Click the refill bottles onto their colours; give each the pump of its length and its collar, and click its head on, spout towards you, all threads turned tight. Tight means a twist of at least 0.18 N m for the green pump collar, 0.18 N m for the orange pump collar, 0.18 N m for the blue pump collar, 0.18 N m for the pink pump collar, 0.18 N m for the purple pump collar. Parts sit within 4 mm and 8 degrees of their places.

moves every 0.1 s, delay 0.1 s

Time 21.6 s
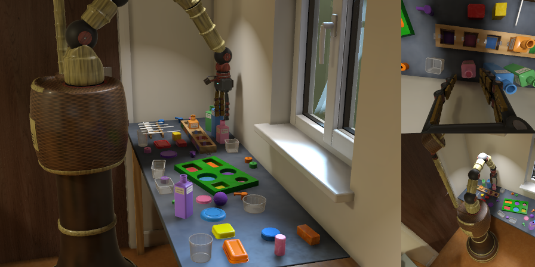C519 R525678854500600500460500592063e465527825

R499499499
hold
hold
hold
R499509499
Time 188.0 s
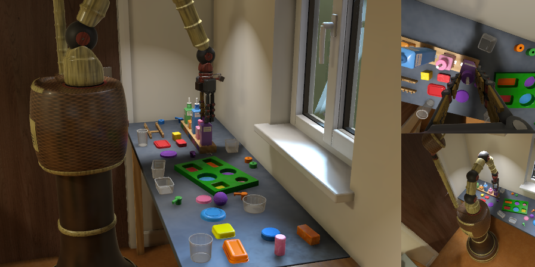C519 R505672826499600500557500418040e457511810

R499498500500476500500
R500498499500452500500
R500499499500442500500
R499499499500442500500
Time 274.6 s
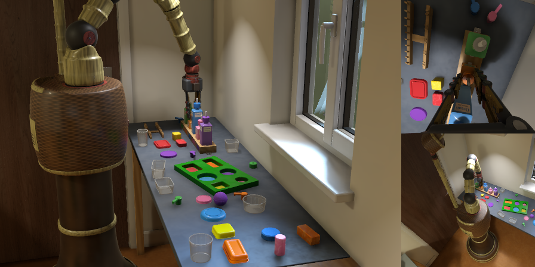C519 R489687887500600500588500547032e447529848

R498498498500522500500
R498498499500521500500
R499498498500514500500
hold
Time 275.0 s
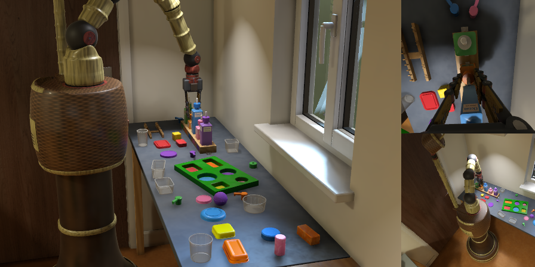C519 R489687887500600500598500518032e447529848

R499498497500502500500
hold
R499498499500500500500
R499498499500500500504
hold
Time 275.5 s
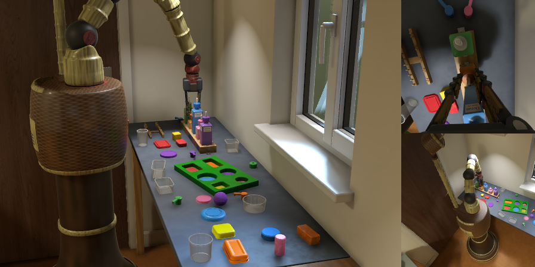C519 R489687887500600500599500513031e448529848

hold
R499498498500500500513
hold
hold
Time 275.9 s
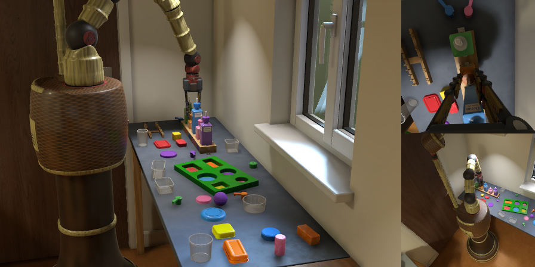C519 R489687887500600500599500513033e448529848

R500498499
hold
hold
R499482498500501500500
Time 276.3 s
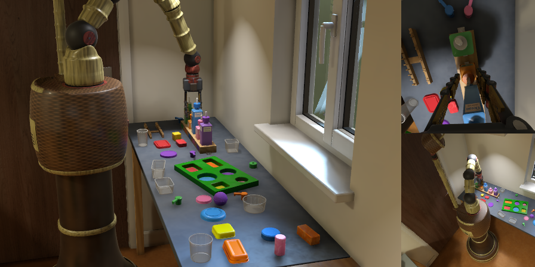C519 R489687887500600500599500513044e448529848

R499464497500501500503
R501447495
R503440490501499499500
R510440481503495496500
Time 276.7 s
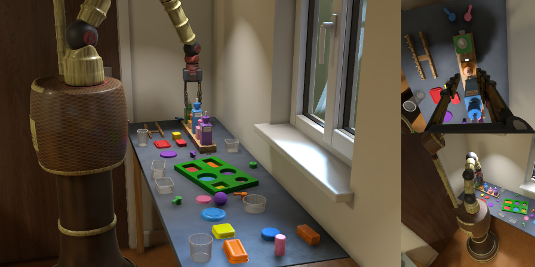C519 R489671886500600500599499513045e444519844

R516447470505491492500
R523460457504485491500
R529472446502481491500
R533487440499479492500
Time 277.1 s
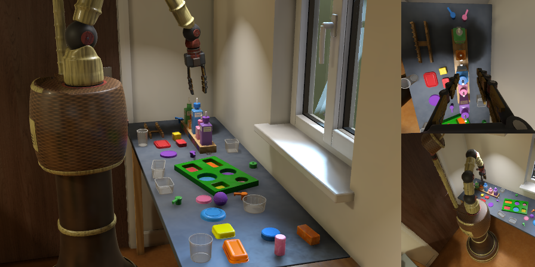C519 R498652872511599508595487529047e437502829

R534498438497479493500
R533506438495480493500
R532510438494480493500
R531512438493480492500
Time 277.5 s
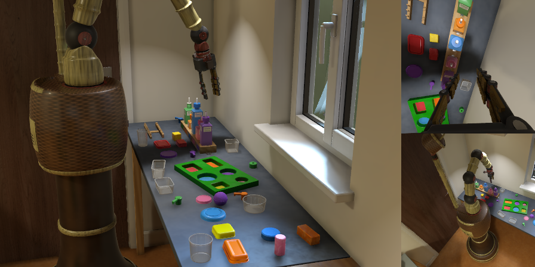C519 R512652846518598509580480556047e442499815

R532512437493480492500
R532512437492479492500
R533512437491479491500
R532514437490479491500
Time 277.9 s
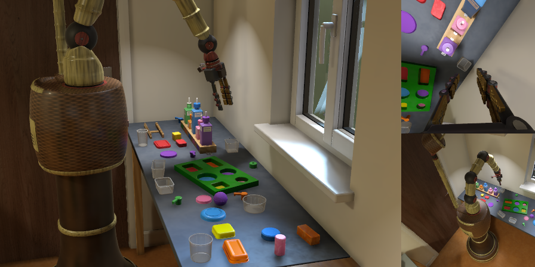C519 R527657821527596507557478580047e450503803

R532514438489479491500
R532518439488479492500
R530523440487479492500
R528532443487481494500
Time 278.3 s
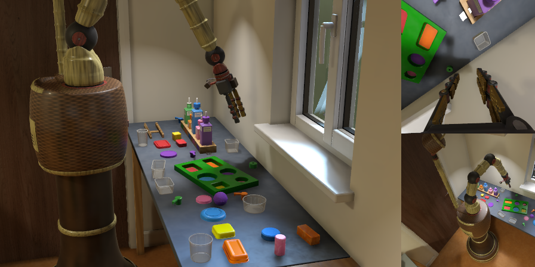C519 R541665796536593503527487595047e458510791

R525540449489483496500
R520550459492490499500
R515556469496497501500
R508550482
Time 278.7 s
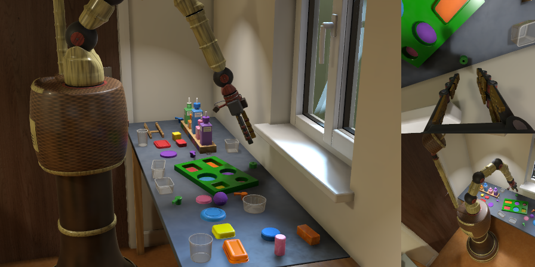C519 R551684777539592498507499600047e470526781

R502538492
R500519498
R499505500
hold
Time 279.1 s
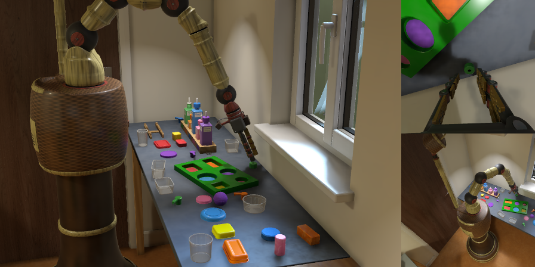C519 R553698774539592497507500600047e474542779

hold
hold
hold
R499499502
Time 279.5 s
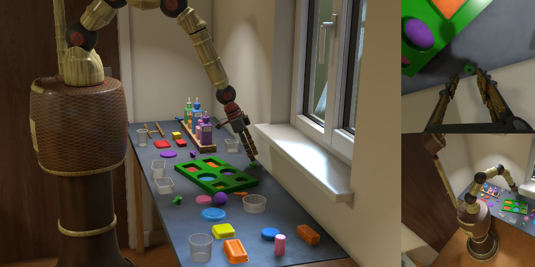C519 R553698774539592497507500600047e473543779

R499499503
hold
hold
hold
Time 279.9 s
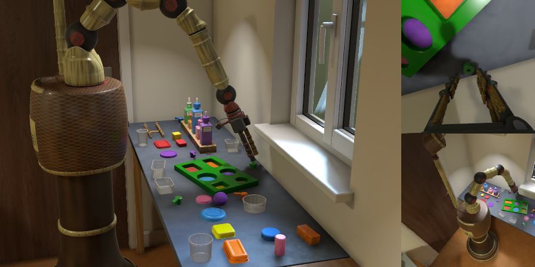C519 R553698774539592497508500600047e473544779

R498506502
R498513502
R497517502
R499513501500500500479
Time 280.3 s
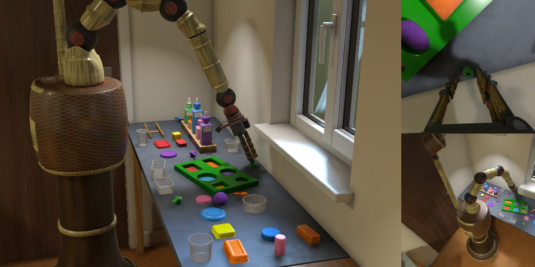C519 R553702775539592497507500600047e473547779

R498507501
hold
hold
hold
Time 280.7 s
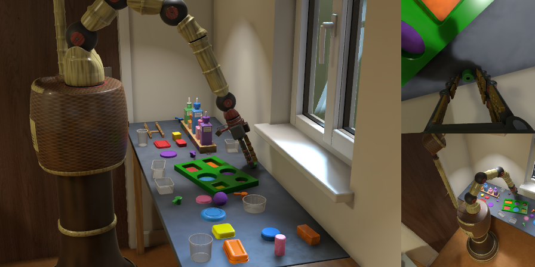C519 R553706775539592497507500600043e473551779

hold
hold
hold
R499498501500500500492
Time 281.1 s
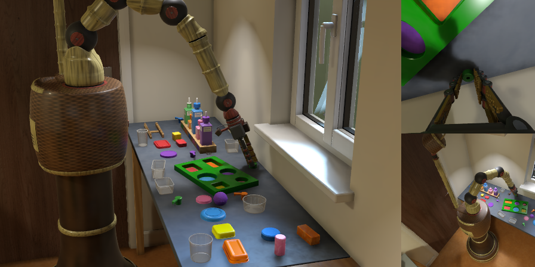C519 R553705775539592497507500600032e473551779

hold
hold
hold
hold
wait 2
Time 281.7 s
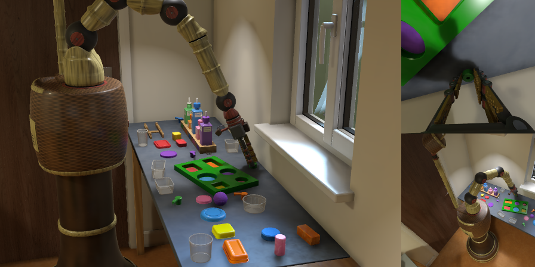C519 R553705775539592497507500600031e473551779

hold
hold
R499498500
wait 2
R498479502
R497460506499499500500
R493445518497493500500
R485445532495486501500
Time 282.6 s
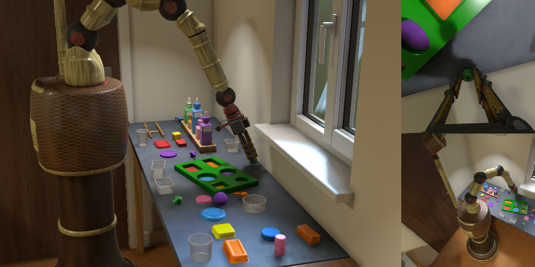C519 R553698776539592497507500600031e471544780

R481452546494480503500
R477465558493477506500
R476478564494476506500
R474485566495476506500
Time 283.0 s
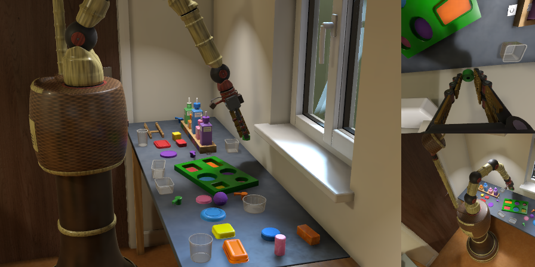C519 R545678793537593499481508598031e463526790

R472488567498478505500
R472489568500480504500
R472489568502481503500
R472489568502482503500
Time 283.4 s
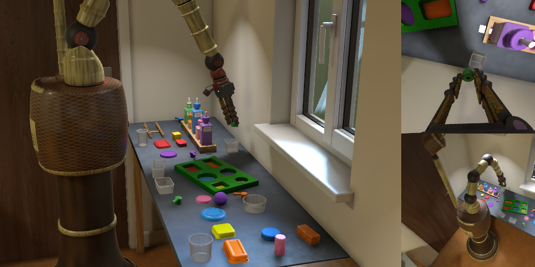C519 R534673820530595505451511586031e460517804

R473489567503482502500e489496530
R473489567503481501500e488498528
R473489567504481501500
R472489566504481501500
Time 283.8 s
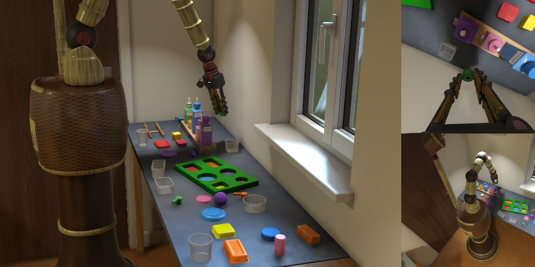C519 R522669848525596514429508570031e454513816

R471488565505481501500
R468488563505481500500
R465487562506481500500
R461488559506481500500
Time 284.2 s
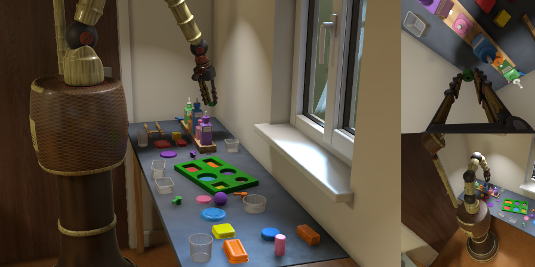C519 R509665875519595525413504549031e445513825

R455489554506482501500
R452490548506483501500
R460496537505486501500
R471502525503490501500
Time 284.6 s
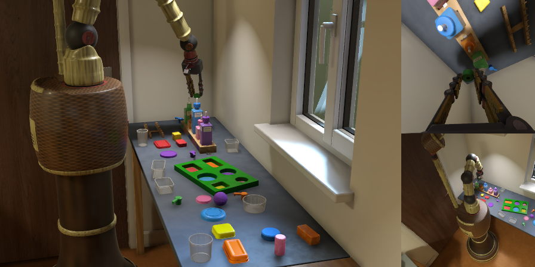C519 R491661898511593535403501526031e434514831

R485503513502494501500
hold
hold
hold
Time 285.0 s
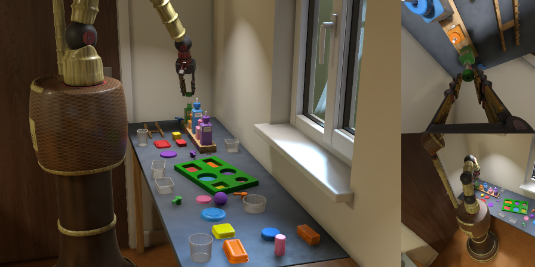C519 R483662905506592538401500516031e431517833

hold
hold
R498499498
R499499497
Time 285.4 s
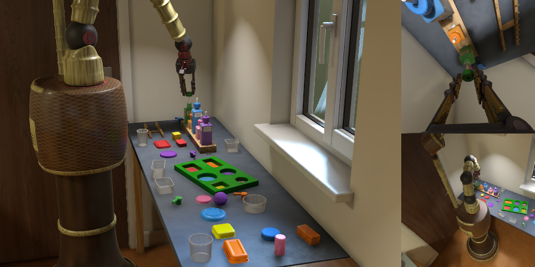C519 R483662905506592538401500516031e431517833

hold
R499498498
hold
hold
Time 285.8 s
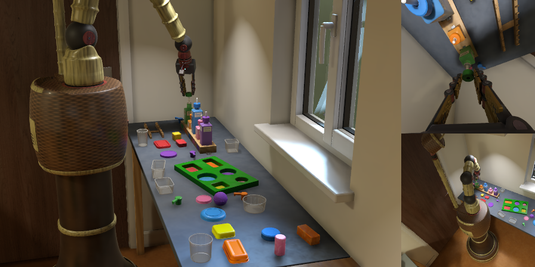C519 R483662905506592538401500516031e431517833

R499500499
R499502498
R499504498
R500504498
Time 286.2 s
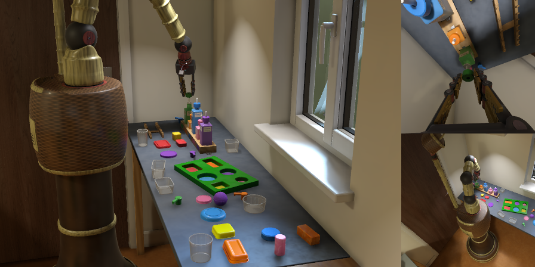C519 R483664905506592538401500516031e431517833

R500503498
R499503499
R499504499
R499504499
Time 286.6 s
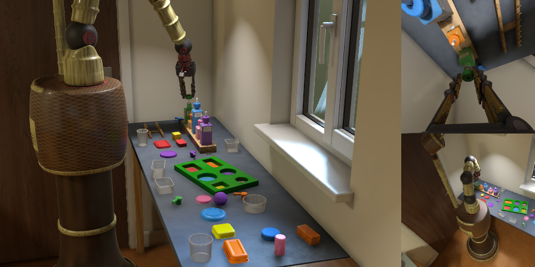C519 R483666905506592538401499516031e432519833

R499504498
R499504498
R499504498
R500504499
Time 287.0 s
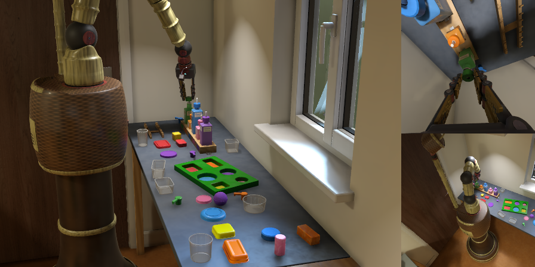C519 R483669905506592538401500516031e432521834

R499505499
R498506498
R499504499
R499503498
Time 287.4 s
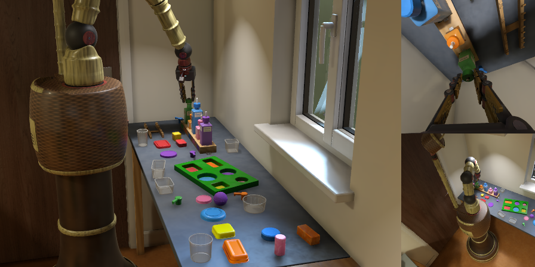C519 R483671905506592538401499516031e433523834

R499504498
R499504498
R499505498
hold
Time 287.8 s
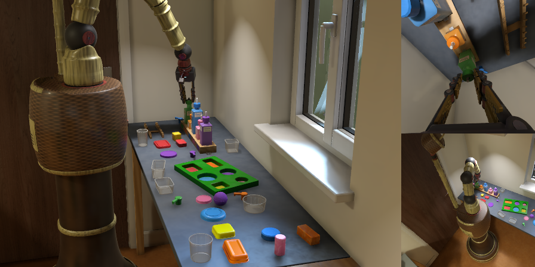C519 R483672905507592539401500516031e433524834

hold
R499495498
R499485498
R499476499
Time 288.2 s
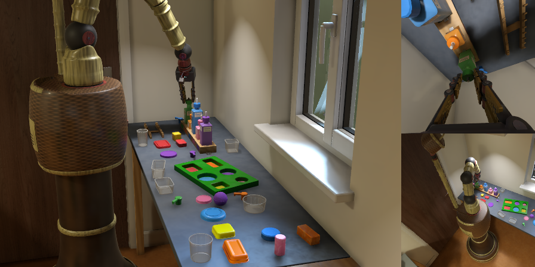C519 R483671905506592539401500516031e433524834

R498474498
R497484497
R499493499
hold
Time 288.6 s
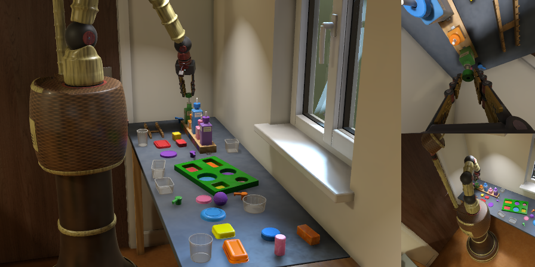C519 R483663904506592539401500516031e431517833

hold
hold
hold
R499497497
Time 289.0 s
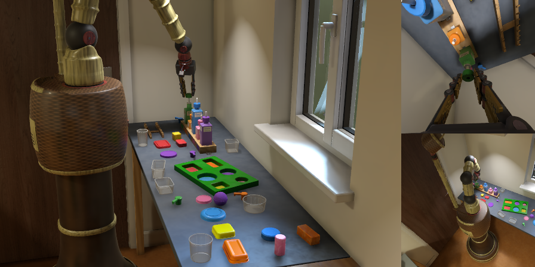C519 R483664905506592538401500516031e431518833

R499497497
hold
hold
hold
R500501499
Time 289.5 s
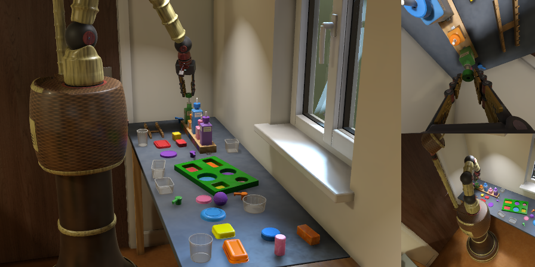C519 R483664905506592538401500516031e431517833

R500503499
R499504498501500500500
R499503498
R499503498
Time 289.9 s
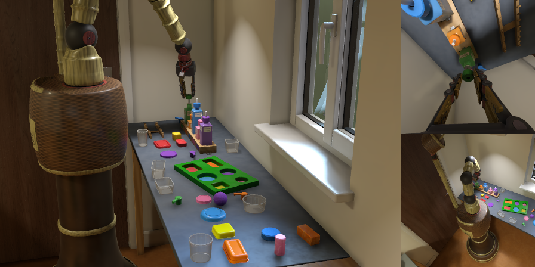C519 R483666904506592539401499516031e432519833

R500504499
R499505499
R499504499
R499503498
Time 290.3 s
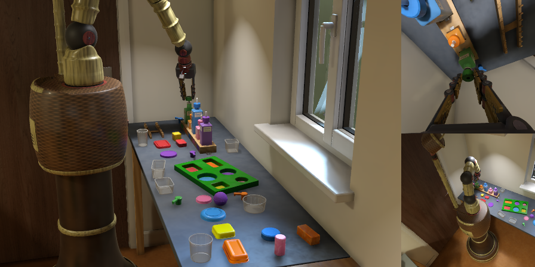C519 R483668905506592539401499516031e432521833

R499504498
R500504499
R500504499
R500504499
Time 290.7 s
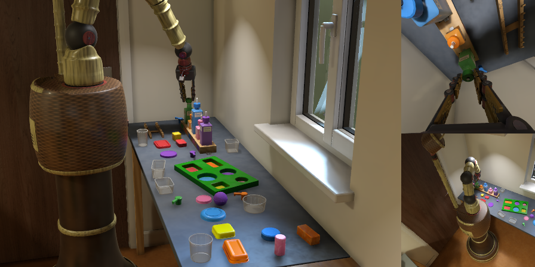C519 R483670905506592539401499516031e433523834

R499504498
R499504498
R499503498
R499502498
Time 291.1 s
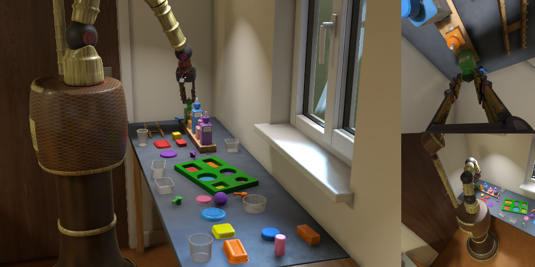C519 R483673905506592539401500517031e433525834

hold
hold
R498500498500500500514
hold
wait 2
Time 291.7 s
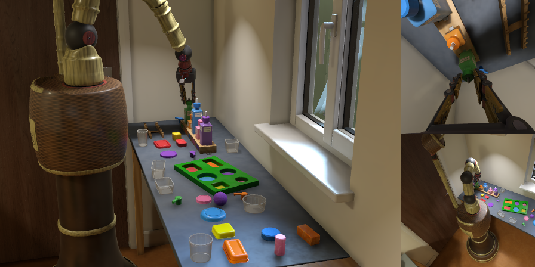C519 R484673905506592540401500517031e433526834

hold
hold
R500497499
hold
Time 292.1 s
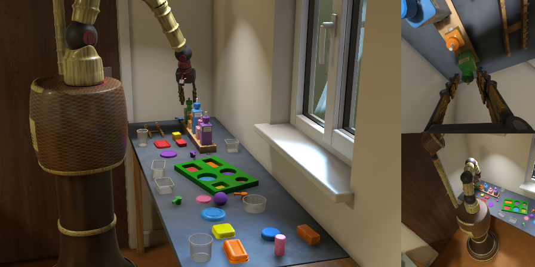C519 R483674905506592539401499516046e433526834

R499498499498499500500
R499499501492498502500
R499500503486498503500
R500502504482498503500
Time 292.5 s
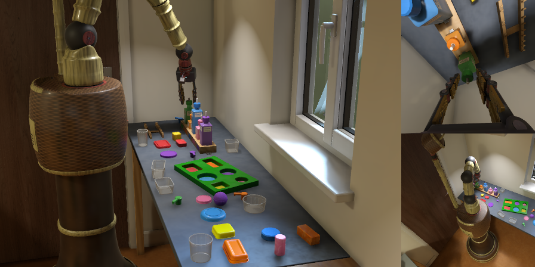C519 R483673905504595532401499515046e435524837

R500502502481498502500
R500500501481497502500
R500498500483498502480
R500498499490499501500
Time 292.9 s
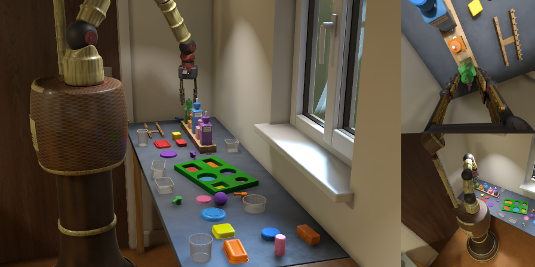C519 R484675907500600506401499511046e439523850

hold
hold
R500497499500500499500
R499498499
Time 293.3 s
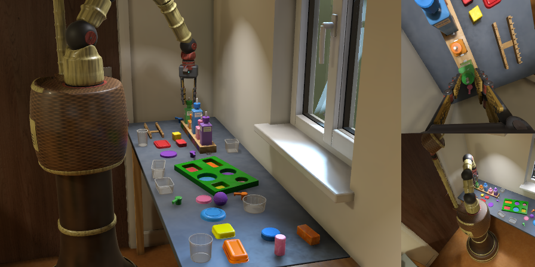C519 R484675907500600500401500511033e439526854

hold
hold
R498498499500500500492
hold
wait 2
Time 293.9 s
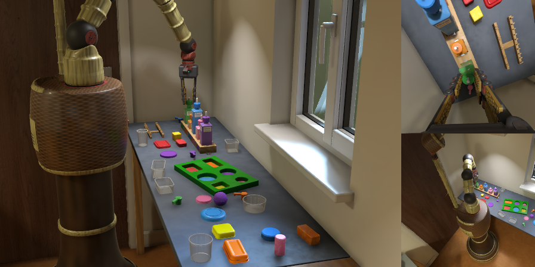C519 R484675907500600500401500511031e439526854

hold
hold
R498498499500524501500
R498498499501548501504
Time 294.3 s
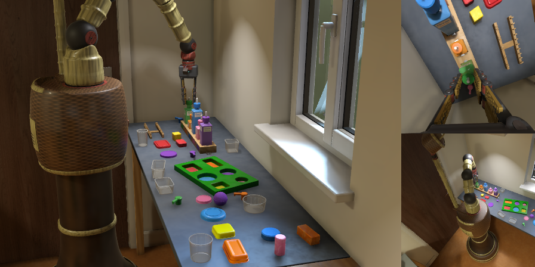C519 R484675907501600500401501511031e439525854

R498498499501558501500
R498498499501558501500
R499498499501559501500
R499498499501559501500
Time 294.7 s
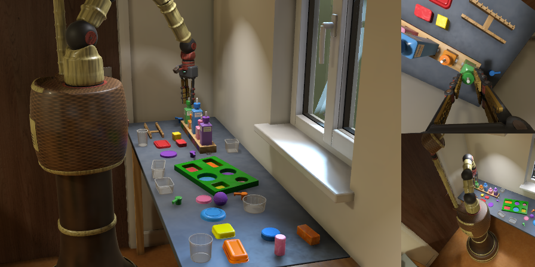C519 R484675907501600500435501576031e439526854

R499498499501559501500
R499498499501558500500
R499498498501558500500
R499498498501559500500
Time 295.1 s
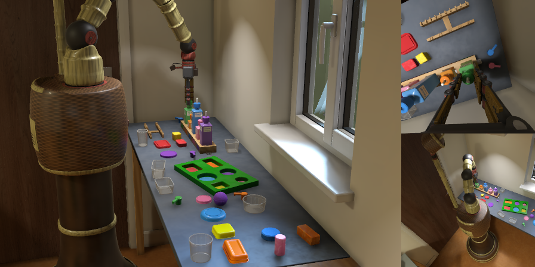C519 R484675907500600499516501599031e439526854

R499498498501559500500
R499498497501558500500
R499498497500558500500
R499498497500559500500
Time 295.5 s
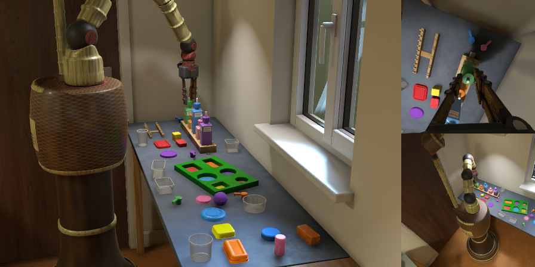C519 R484675907500600500585500552031e439526854

R498498497500559500500
R498498497500554500510
R498498497500534500508
hold
